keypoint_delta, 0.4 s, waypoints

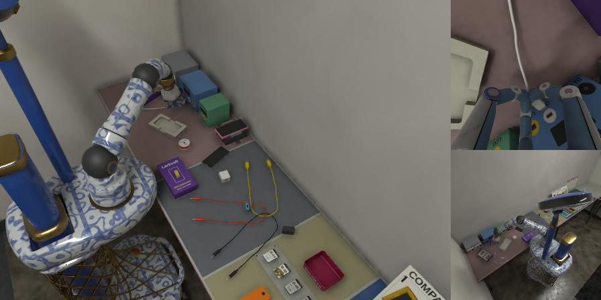R -254 1149 1388, 8 97 23, 62 -23 75, 0, tips 0 2 131, 9 8 131, -7 4 131. Base. Camera 1180, 0 73 69, 100 0 0

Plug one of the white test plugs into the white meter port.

R506500503491504486512496512t500517483i478484477m520488477 B500500500
